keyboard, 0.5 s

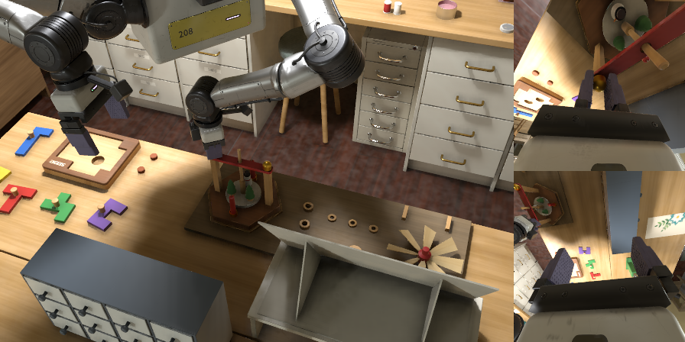R -304 624 722, 19 98 -10, -34 -3 -94, 94. L -163 959 1014, 0 100 1, 27 1 -96, 21. Base. Camera 1149, -4 72 70, 100 5 0

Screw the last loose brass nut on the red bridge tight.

L> a1 w1 z15
